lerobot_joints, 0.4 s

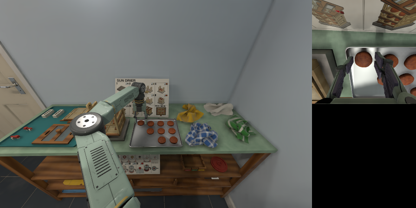R joints -44 100 94 71 77 96 -26, 811 96 29, -13 0 -99, -1 -100 0, 57. Torso joints 613. Base. Camera 245 -2 542, 84 -2 -55, -2 -100 0
{"j1.pos": -44.4, "j2.pos": 99.7, "j3.pos": 93.9, "j4.pos": 71.2, "j5.pos": 76.5, "j6.pos": 96.0, "j7.pos": -26.0, "grip.pos": 48, "t1.pos": 612.7, "forward.pos": 0.0, "left.pos": 0.0, "turn_left.pos": 0.0}

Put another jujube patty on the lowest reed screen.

{"j1.pos": -44.5, "j2.pos": 99.7, "j3.pos": 94.0, "j4.pos": 71.2, "j5.pos": 76.6, "j6.pos": 95.9, "j7.pos": -26.0, "grip.pos": 38, "t1.pos": 612.7, "forward.pos": 0.1, "left.pos": 0.1, "turn_left.pos": 0.0}
